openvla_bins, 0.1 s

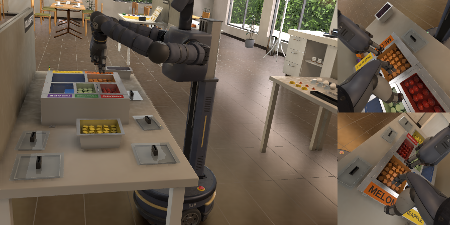R -363 -269 1814, -17 76 63, 22 65 -72, 68, tips 15 5 124, 24 88 126, 6 88 126, -10 40 66, -21 39 60. L -317 -206 1647, 1 100 1, 26 1 -96, 68, tips 15 -5 124, 23 -88 125, 6 -89 125, -10 -40 67, -21 -39 59. Base. Camera 576, 9 -94 -34

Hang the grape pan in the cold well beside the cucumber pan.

128 128 128 128 128 128 180 128 128 128 128 128 128 128 128 128 128 128 128 128 128 128 128 128 128 128 128 128 179 128 128 128 128 128 128 128 128 128 128 128 128 128 128 128 128 128 125
